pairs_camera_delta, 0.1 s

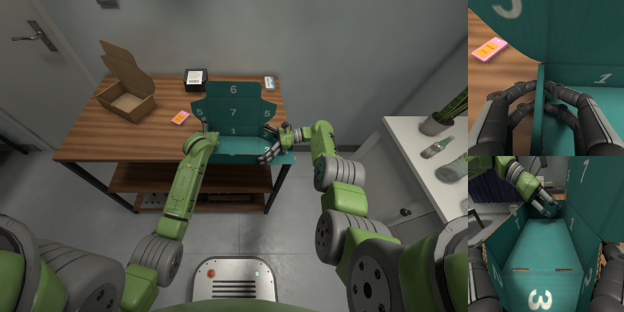R 97 -55 804, -96 16 23, 0 -83 56, 126, tips 19 -91 135, 18 84 140, -18 75 145, -18 -89 137. L -108 -84 826, 1 -25 97, 100 2 0, 4, tips 19 2 142, 18 -18 143, -18 -18 143, -18 5 138. Base. Head 0 56. Camera 1478, 0 -56 -83

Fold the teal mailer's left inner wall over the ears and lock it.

R: position x=-2 y=+0 z=+1 rotation rx=+0.0 ry=+0.1 rz=+0.3 thumb thumb_x=+0 thumb_y=+3 thumb_z=+1 index index_x=+0 index_y=-6 index_z=+2 middle middle_x=+0 middle_y=-16 middle_z=+5 ring ring_x=+0 ring_y=+19 ring_z=+8 | L: position x=+3 y=-1 z=-1 rotation rx=+0.0 ry=+0.4 rz=-0.3 grip=-4 thumb thumb_x=+0 thumb_y=-18 thumb_z=-8 index index_x=+0 index_y=+20 index_z=-8 middle middle_x=+0 middle_y=+18 middle_z=-7 ring ring_x=+0 ring_y=-6 ring_z=-2 | head pan=+0.1 tilt=+0.0
